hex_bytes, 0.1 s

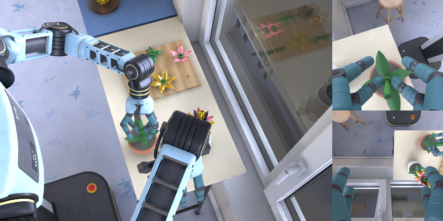R 36 808 233, 0 100 0, -32 0 95, 112, tips 19 -66 131, 19 66 131, -19 66 131, -19 -66 131. L -78 1099 444, -2 84 -55, -100 0 3, 42, tips 19 29 131, 19 -29 131, -19 -13 130, -19 13 130. Base. Camera 1263, 0 90 43, 100 0 0

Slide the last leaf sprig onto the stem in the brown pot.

8008008008008008000008008008008008008008008008008008008007FA7FC800800800800A10800800800800800800800800800800800800800800800
